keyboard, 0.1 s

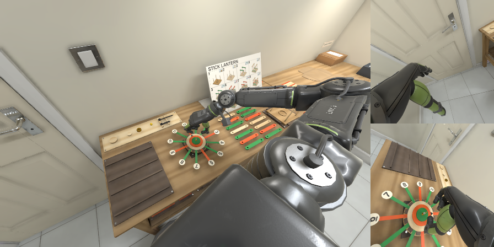R 53 515 399, -3 100 -4, -100 -2 3, 22, tips 16 20 106, 17 71 107, 6 44 73, -10 40 64, -21 39 58. L -571 259 -174, 0 100 0, 66 0 -75, 96, tips 15 12 123, 21 -106 124, 4 -106 125, -13 -107 122, -28 -104 102. Base. Head -41 48. Camera 604, 0 74 67, 100 0 0

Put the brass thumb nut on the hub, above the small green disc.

R> a3 x3 thumb 0 3 -1 index 0 -3 -1 middle 0 0 -3 ring 0 0 -1 little 0 1 -2
